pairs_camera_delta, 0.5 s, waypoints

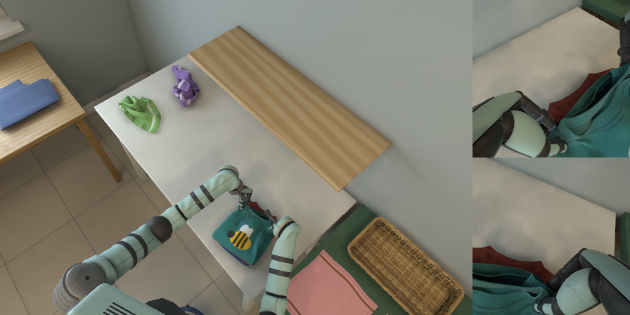R 140 262 1246, -52 36 78, 75 -25 61, 4, tips 12 24 106, 15 40 104, 5 41 107. L 32 191 1288, -4 86 51, -63 37 -69, 1, tips 12 -27 106, 19 -40 105, 3 -40 106. Base. Camera 1276, 0 -51 -86

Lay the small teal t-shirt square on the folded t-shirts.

R: position x=+3 y=+1 z=+8 rotation rx=-0.1 ry=-0.2 rz=+0.5 grip=-4 thumb thumb_x=+2 thumb_y=+24 thumb_z=-8 index index_x=+1 index_y=-10 index_z=-4 middle middle_x=-1 middle_y=-8 middle_z=-5 | L: position x=+4 y=+0 z=+8 rotation rx=-0.3 ry=-0.3 rz=+0.1 grip=-1 thumb thumb_x=+2 thumb_y=-21 thumb_z=-7 index index_x=-3 index_y=+12 index_z=-6 middle middle_x=+2 middle_y=+7 middle_z=-4
